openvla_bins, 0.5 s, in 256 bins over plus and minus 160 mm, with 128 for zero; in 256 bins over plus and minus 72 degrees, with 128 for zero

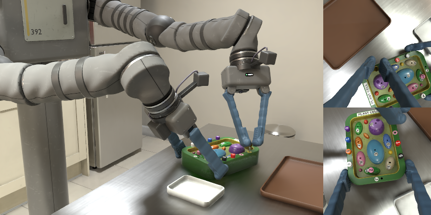R 80 112 716, 47 71 53, 58 21 -79, 111. L 193 71 719, 5 98 -18, -99 3 -11, 8. Camera 315, 0 -97 -26

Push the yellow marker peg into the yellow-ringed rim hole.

128 128 128 128 128 128 212 128 137 130 128 128 128 12
